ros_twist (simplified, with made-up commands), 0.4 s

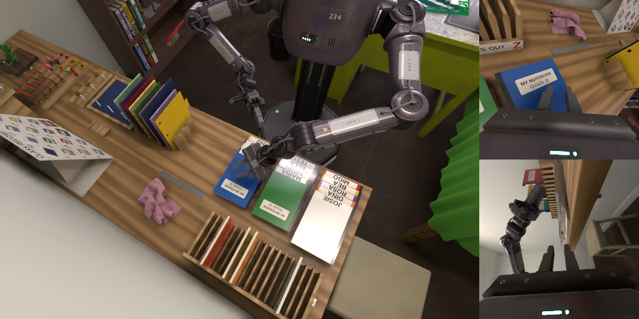R 364 -127 28, 78 63 0, 1 0 -100, 20. L 616 -113 85, 33 -64 -70, -61 -71 36, 24. Base. Camera 929 99 950, -37 -23 -90, -40 92 -8

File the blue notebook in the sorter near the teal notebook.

right_twist: {linear: {x: 0.028, y: 0.018, z: -0.002}, angular: {x: 0.00, y: 0.00, z: 0.00}}
right_gripper: {position: 0.020}
left_twist: {linear: {x: -0.007, y: -0.002, z: -0.080}, angular: {x: 0.00, y: 0.00, z: 0.00}}
left_gripper: {position: 0.024}
cmd_vel: {linear: {x: 0.000, y: 0.000}, angular: {z: 0.000}}
